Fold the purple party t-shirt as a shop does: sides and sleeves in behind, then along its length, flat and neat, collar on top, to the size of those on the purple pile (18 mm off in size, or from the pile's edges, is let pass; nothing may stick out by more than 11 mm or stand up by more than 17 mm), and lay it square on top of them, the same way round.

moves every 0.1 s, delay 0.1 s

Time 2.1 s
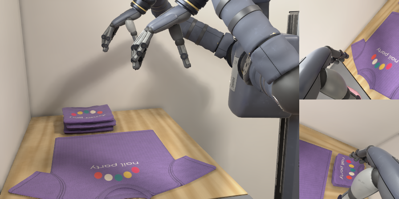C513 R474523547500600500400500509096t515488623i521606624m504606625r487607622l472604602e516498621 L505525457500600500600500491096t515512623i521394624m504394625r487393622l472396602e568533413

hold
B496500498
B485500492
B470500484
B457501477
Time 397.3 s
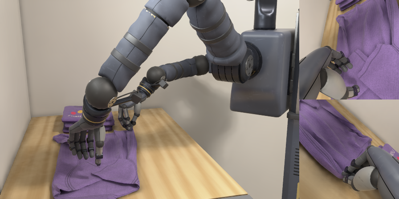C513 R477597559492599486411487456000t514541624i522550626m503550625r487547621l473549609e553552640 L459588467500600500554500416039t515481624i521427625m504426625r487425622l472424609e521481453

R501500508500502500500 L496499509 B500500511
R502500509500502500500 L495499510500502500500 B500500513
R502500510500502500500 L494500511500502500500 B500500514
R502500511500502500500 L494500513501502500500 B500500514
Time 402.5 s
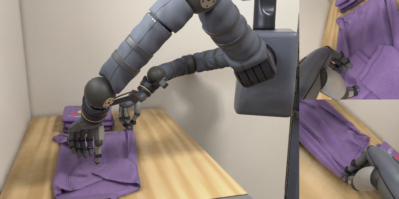C513 R477597561492599486410486458000t514541624i522550626m503550625r487547621l473549609e541552650 L458588470499600500553500415040t515481624i521426625m504426625r487425622l472423609e524485445

L503504502500502500500m500495500l500495500
L503505502501503500500
L504506503501504500500
L504507502500504500500
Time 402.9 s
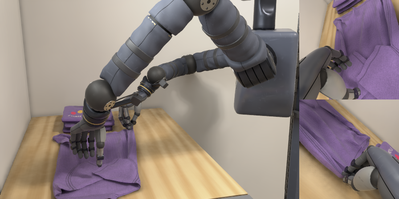C513 R477597561492599486410486458000t514541624i522550626m503550625r487547621l473549609e541552650 L459590470500600501550501413051t515486624i521420625m504420625r487420622l472417609e524486444

L504508502500504500500
L503508502501504500500
L502508502501503500500
L501509501500502500500
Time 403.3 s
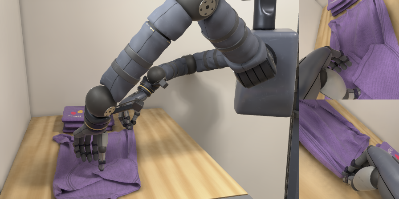C513 R477597561492599486410486458000t514541624i522550626m503550625r487547621l473549609e541552650 L461594471500600502545502411051t515486624i521420625m504420625r487420622l472417609e523489443

L501509501500502500500
L501509501
L501508500500501500500
L500506500500501500500
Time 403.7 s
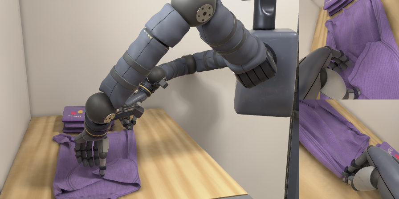C513 R477597561492599486410486458000t514541624i522550626m503550625r487547621l473549609e541552650 L461598472500600502543502410051t515486624i521420625m504420625r487420622l472417609e521492442

L500504500501501500500
L500503500
hold
hold
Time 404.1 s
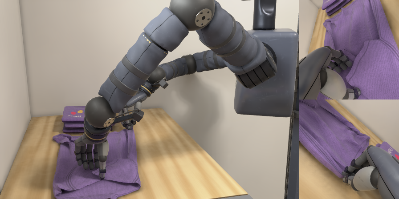C513 R477597561492599486410486458000t514541624i522550626m503550625r487547621l473549609e541552650 L461599472500600503541503409051t515486624i521420625m504420625r487420622l472417609e521494441

hold
L500501500t500494500i500505500m500505500r500505500l500505500
hold
L501501500t500494500i500505500m500505500r500505500l500505500
Lt500495500i500504500m500505500r500505500l500505500
Lt500496500i500504500m500505500r500505500l500505500
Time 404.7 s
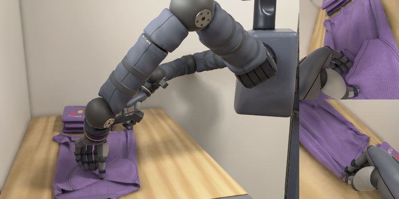C513 R477597561492599486410486458000t514541624i522550626m503550625r487547621l473549609e541552650 L461600472500600503542503409041t515481625i521425625m504425625r487424622l472422609e521494441

Lt500496500i500504500m500505500r500505500l500505500
Lt500496500i500504500m500505500r500505500l500505500
L501500501t500495500i500504500m500505500r500505500l500505500
Lt500495500i500504500m500505500r500505500l500505500
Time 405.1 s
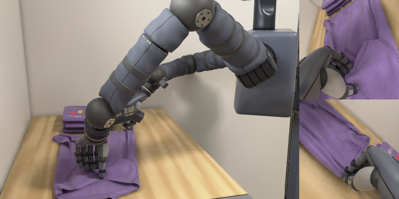C513 R477597561492599486410486458000t514541624i522550626m503550625r487547621l473549609e541552650 L461600472500600503542503409031t515476625i521430625m504431625r487431622l472429609e521494441

Lt500495500i500504500m500505500r500505500l500505500
Lt500495500i500504500m500505500r500505500l500505500
Lt500495500i500504500m500505500r500505500l501506500
Lt500494500i500504500m500505500r500505500l501506500
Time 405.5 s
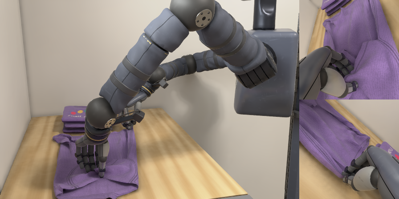C513 R477597561492599486410486458000t514541624i522550626m503550625r487547621l473549609e541552650 L462600472500600503542503409020t515471625i521434625m504437625r487437622l472435609e521494441

L501500500t500494500i500504500m500505500r500505500l500505500
Lt500494500i500504500m500505500r500505500l500505500
L501500500t500494499i500505500m500506499r500505500l500505500
Lt500493499i500505500m500506499r500506500l500505500
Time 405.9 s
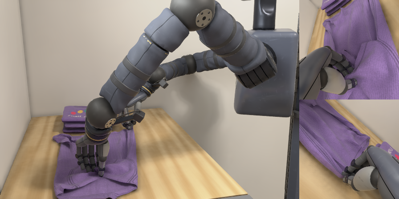C513 R477597561492599486410486458000t514541624i522550626m503550625r487547621l473549609e541552650 L462600472500600503542503409009t515465625i521439625m504443626r487444622l472442609e521494440

Lt500493499i500505500m500506499r500506500l500505500
L501500500i500506500m500506500r500506500l500505500
Lt500497499i500507499m500507499
Li500508499m500502499
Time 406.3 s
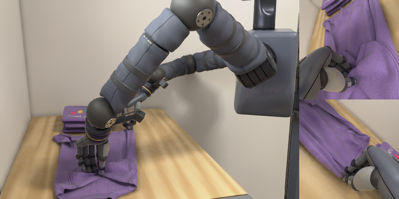C513 R477597561492599486410486458000t514541624i522550626m503550625r487547621l473549609e541552650 L462600472500600503542503409003t515463626i521443626m504446627r487451622l472449610e521494440

Li500508498
Lt500494498m501503498
Lt501481494i499509496m501507497
Lt503470488i499514494m501510496
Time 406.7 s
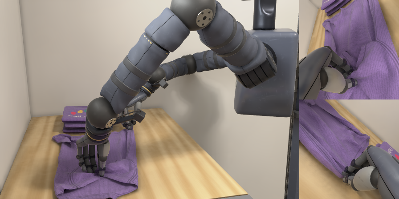C513 R477597561492599486410486458000t514541624i522550626m503550625r487547621l473549609e541552650 L462600472500600503542503409003t515466626i521447626m504448626r487453622l472451609e521494440

Lt504462482i498519491m501512494
hold
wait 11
L500499500
L500497500
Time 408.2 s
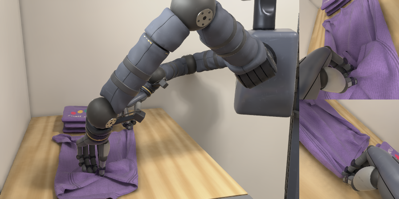C513 R477597561492599486410486458000t514541624i522550626m503550625r487547621l473549609e541552650 L462600472500600503542503409001t516464625i523447626m504449626r487453622l472451609e521494440

L499496500
L499494500
L498493500500501501500
L498492500
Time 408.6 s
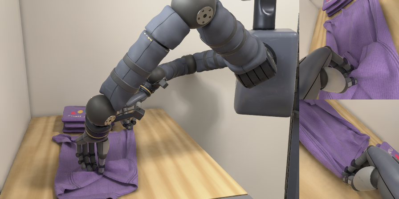C513 R477597561492599486410486458000t514541624i522550626m503550625r487547621l473549609e541552650 L462598472500600503541503409001t516464625i523447626m504449626r487453622l472451609e521493441

L498491500
L498491500
L498493500
L498494499
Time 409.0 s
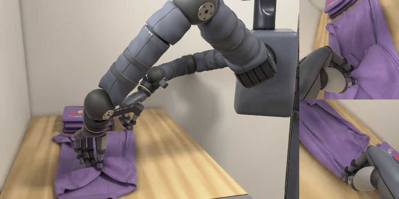C513 R477597561492599486410486458000t514541624i522550626m503550625r487547621l473549609e541552650 L461594472499600503541503409001t516464625i523447626m504449626r487453622l472451609e522491442

L499496499
L500497500
hold
hold
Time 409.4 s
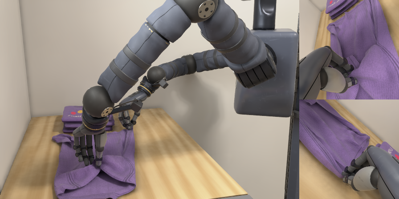C513 R477597561492599486410486458000t514541624i522550626m503550625r487547621l473549609e541552650 L460593472499600503541503409001t516464625i523447626m504449626r487453622l472451609e523490442

L500500500
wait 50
Lm500495499r501494500l499495500
Lm500493500
Lm500493500r501494500l498492502
Lm500493499r501494500l498489502
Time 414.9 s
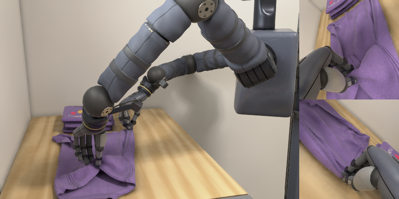C513 R477597561492599486410486458000t514541624i522550626m503550625r487547621l473549609e541552650 L460593472499600503541503409002t515461625i524446626m504442627r488449622l471447609e523489442

Lm500493499r501494500l499490501
Lm500493499r500494499l500492500
Lm500493499r500494499l501491500
Lr499493500l501490500
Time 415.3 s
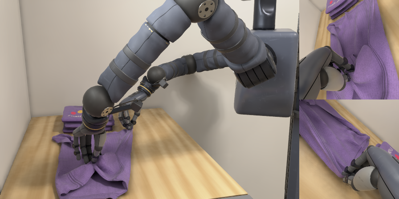C513 R477597561492599486410486458000t514541624i522550626m503550625r487547621l473549609e541552650 L460593472499600503541503409000t508447619i524447626m504431626r489441622l470435611e523489442

Lr499492501l501490499
Lr499491501l502492499
Lr500491500l502492498
Lr500491500
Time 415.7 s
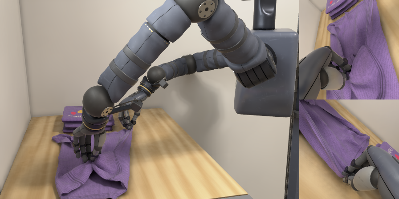C513 R477597561492599486410486458000t514541624i522550626m503550625r487547621l473549609e541552650 L460593472499600503541503409000t507442616i523451625m504426626r488432622l471423610e523489442

Lr500491500
hold
hold
hold
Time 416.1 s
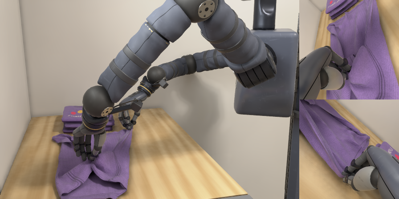C513 R477597561492599486410486458000t514541624i522550626m503550625r487547621l473549609e541552650 L460593472499600503541503409000t507440615i523452624m504425626r488421622l473417609e523489442

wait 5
R500498500
R500495499501500501500
R499492498502499501500 L500499499499500500500
R498490497502499501500 L499499498
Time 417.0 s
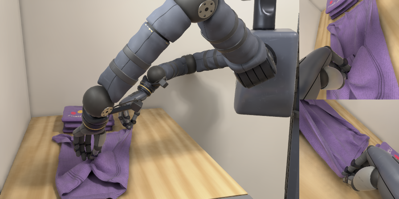C513 R477596561491599486410486458000t514541624i522550626m503550625r487547621l473549609e541551650 L460593472499600503541503409000t508439614i523453624m504426626r488420622l473417609e523489442

R497489497502499502500 L499500498
R496489497503499502500 L499500498
R495490497503499502500 L500500498
R494491497503499502500 L500500498
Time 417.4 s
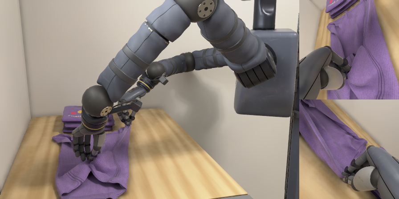C513 R476592559489599490411486456000t514541624i522550626m503550625r487547621l473549609e539549648 L460593471499600502541502409000t508438614i523453624m504426626r488420622l473417609e522489443

R493493497502499502500 L499499498
R493494497502498502500 L499499498
R491495496502498502500 L499500498500499500500
R490496496503498502500 L499500498
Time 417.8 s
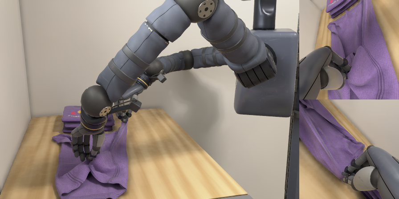C513 R473588558486599493413485454000t514541624i522550626m503550625r487547621l473549609e537546646 L460593470499600502541502409000t508438614i523453624m504426626r488420622l473417609e522489442

R489496496503498502500 L499500498
R488496497502497502500 L499500498
R487497496502497502500 L500500498
R487497497502498502500 L500500498
